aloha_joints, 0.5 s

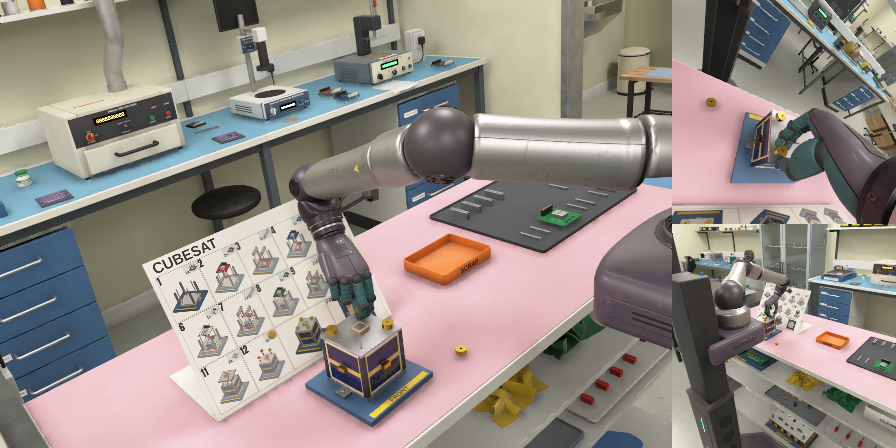R joints -42 81 -55 53 -110 -105 15, 533 244 988, 0 0 -100, -95 30 0, 11, tips 16 33 123, 23 59 125, 6 61 125, -10 43 56, -22 42 51. Torso joints 851. Base. Camera -223 833 1585, 73 -55 -41, -64 -75 -14
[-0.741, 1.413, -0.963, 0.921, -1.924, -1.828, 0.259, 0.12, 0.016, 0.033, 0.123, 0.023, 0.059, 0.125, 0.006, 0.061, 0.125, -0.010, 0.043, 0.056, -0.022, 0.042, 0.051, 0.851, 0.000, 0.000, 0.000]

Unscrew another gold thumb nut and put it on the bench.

[-0.992, 1.481, -1.117, 0.905, -2.392, -1.734, -0.780, 0.00, 0.015, 0.054, 0.116, 0.021, 0.047, 0.121, 0.006, 0.051, 0.120, -0.010, 0.042, 0.056, -0.021, 0.042, 0.050, 0.851, 0.000, 0.000, 0.000]
